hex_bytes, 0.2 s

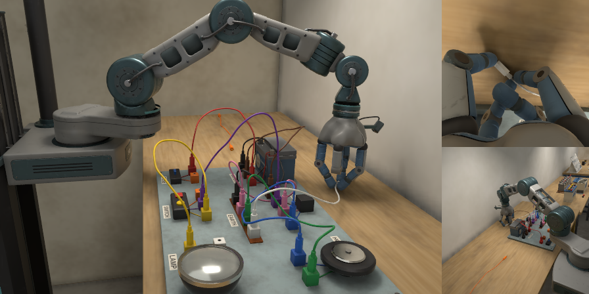R 279 373 849, -4 100 -9, -44 -10 -89, 10, tips 0 -52 158, 10 0 157, 0 -23 109, -10 0 157. Base. Camera 1247, 0 32 95, 100 -1 0

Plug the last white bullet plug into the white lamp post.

800800800800800800EFD800800800800800800800800800800800800800800800
